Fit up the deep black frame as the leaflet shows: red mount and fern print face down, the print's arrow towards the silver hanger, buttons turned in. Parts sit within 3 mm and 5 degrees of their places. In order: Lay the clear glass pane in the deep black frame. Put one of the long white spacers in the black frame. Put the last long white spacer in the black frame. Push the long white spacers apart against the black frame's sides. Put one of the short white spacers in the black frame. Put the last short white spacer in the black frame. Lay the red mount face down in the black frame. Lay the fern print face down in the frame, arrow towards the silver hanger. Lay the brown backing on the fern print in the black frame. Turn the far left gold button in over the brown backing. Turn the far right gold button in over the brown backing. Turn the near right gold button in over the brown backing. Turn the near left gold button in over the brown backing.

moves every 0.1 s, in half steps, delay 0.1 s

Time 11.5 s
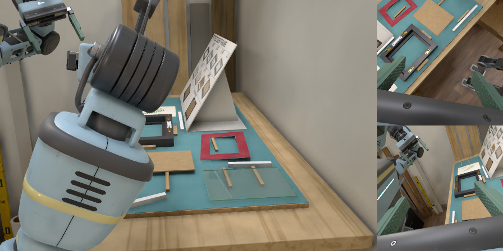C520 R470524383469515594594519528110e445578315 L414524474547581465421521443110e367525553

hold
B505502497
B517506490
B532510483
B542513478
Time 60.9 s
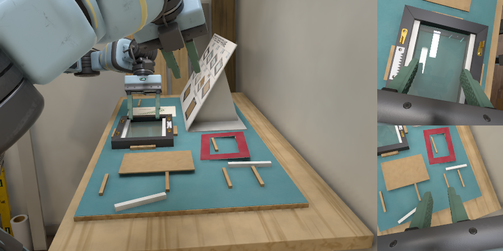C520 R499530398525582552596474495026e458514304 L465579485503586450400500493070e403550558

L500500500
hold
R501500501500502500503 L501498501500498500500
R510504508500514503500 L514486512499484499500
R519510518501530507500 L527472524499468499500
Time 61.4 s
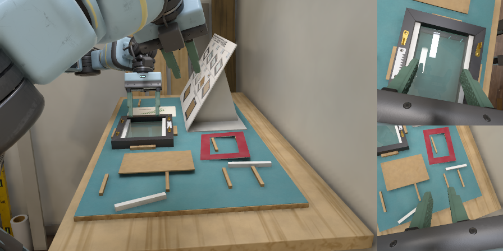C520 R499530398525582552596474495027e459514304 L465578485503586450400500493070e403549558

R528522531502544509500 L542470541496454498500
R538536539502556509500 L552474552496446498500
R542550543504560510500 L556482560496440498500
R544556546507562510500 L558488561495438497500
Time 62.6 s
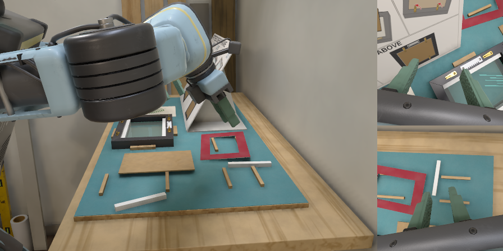C520 R524565423550586510528495404029e481518342 L488569509547582467443500418070e396544562

R523560517507534502500
R514540509503520500500
R505522503500510500500
hold
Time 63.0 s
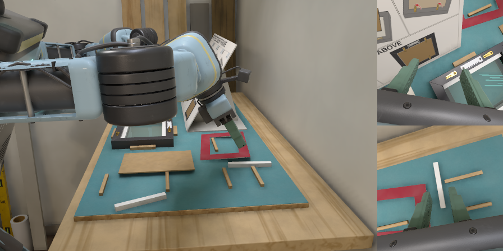C520 R530579427550587500502499400029e484524352 L488570509547582467443500418070e396544562

R500500500
hold
R500504500
R504520502
R508540503503500500500
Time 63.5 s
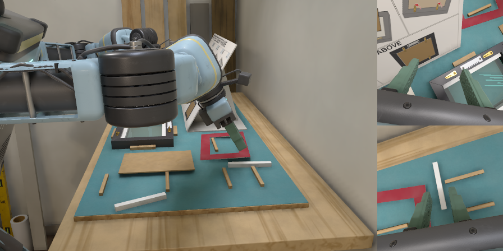C520 R530580427550587500500499400029e484525353 L488570509547582467443500418070e396544562

R511548503
R511542503
R508534503
R504526502
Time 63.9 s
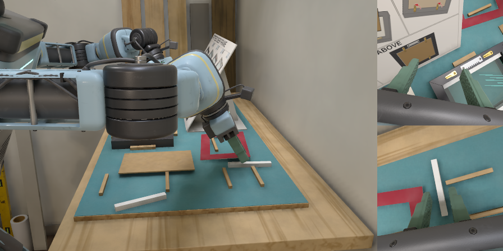C520 R532588428550587501500501400029e484530354 L488570509547582467443500418070e396544562

R503516500
hold
hold
R500498500500500500471
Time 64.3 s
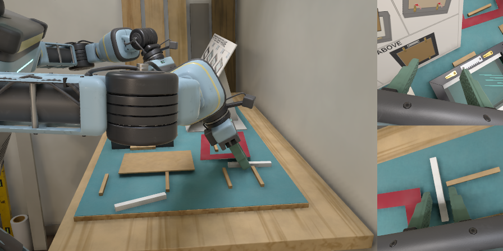C520 R533592428550587501500501400029e484532355 L488570509547582467443500418070e396544562

hold
R500500500
hold
hold
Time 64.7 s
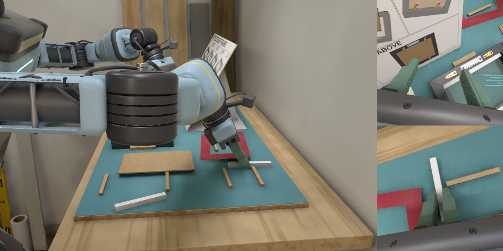C520 R533592428550587501500501400010e484532355 L488570509547582467443500418070e396544562

hold
R481486512
R459470523500498503500
R434460538498498504500
R417462545500498506500e501474528
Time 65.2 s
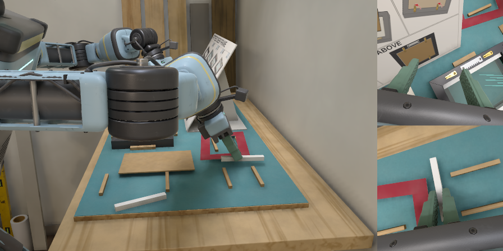C520 R527588431549587501501501400010e484530356 L488570509547582467443500418070e396544562

R406468554500498506500e501476540
R404472554500498506500e500482551
R401478557498498507500e498488558
R401480557498498507500e495490561
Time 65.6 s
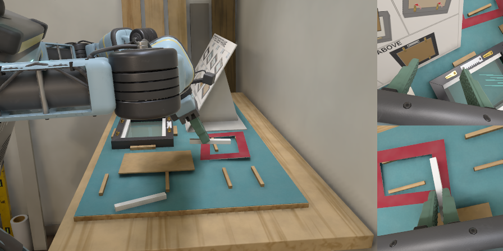C520 R507581443546589502503500400010e484526364 L488570509547582467443500418070e396544562

R401484557500498506500e491488567
R399488555500498506500e488494570
R398490557500498506500
R399492555500498506500
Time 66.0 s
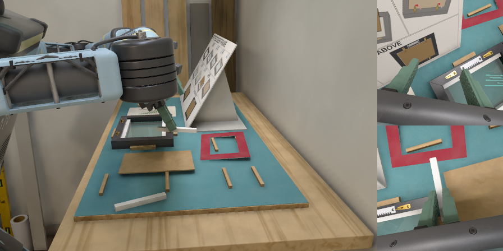C520 R486578455542591502504500400010e483524378 L488570509547582467442500418070e396544562

R406494554500496506500
R415500549500498506500
R434504538500498506500
R453506526
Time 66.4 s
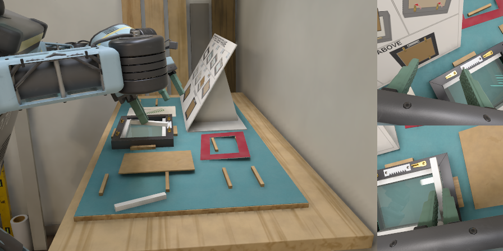C520 R466577467538592502506500400010e478524394 L488570509547582467443500418070e396544562

R477504513
hold
hold
hold
hold
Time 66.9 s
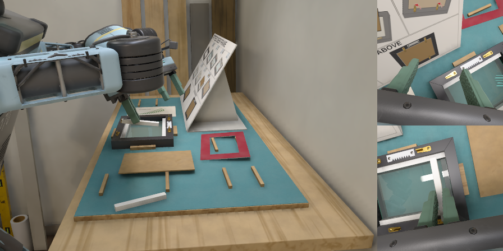C520 R462577469538593502507500400010e476525399 L488570509547582467442500418070e396544562

R503514500
R504526499
R504536499
R503538500
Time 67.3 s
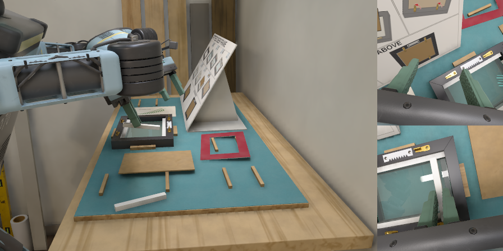C520 R463581469538593502506500400010e476527399 L488570509547582467443500418070e396544562

R506528500
R508516500
R508512500500500494500
R504510502502500490500
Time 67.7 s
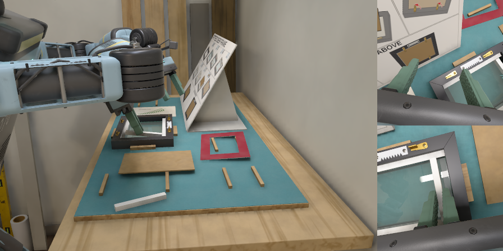C520 R464586469538593502507500400010e476530398 L488570509547582467443500418070e396544562

R501510501501500489500
R500512500501500489500
R500512500501500489500
R500510500501500489510
